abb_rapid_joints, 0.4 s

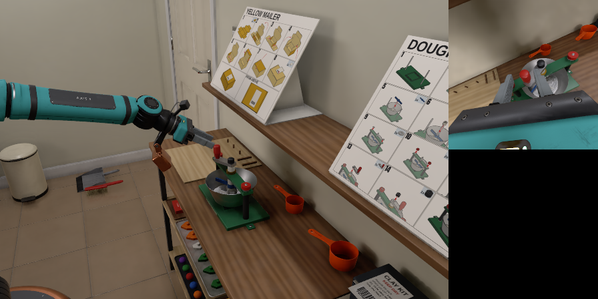R joints -18 -1 109 -57 28 -112, 792 145 215, 85 -14 -51, -16 -99 0, 42. Base. Camera 557 -900 722, 23 86 -45, 96 -27 -2
MoveAbsJ [-18.0,-1.4,109.1,-57.1,27.8,-111.6], vmax, fine, tool0;
g_MoveTo 42.4;
Set_base [0.0,0.0,0.0];

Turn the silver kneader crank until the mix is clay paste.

MoveAbsJ [-20.8,-6.6,110.2,-53.0,32.3,-115.4], vmax, fine, tool0;
g_MoveTo 69.7;
Set_base [-0.1,0.0,0.0];
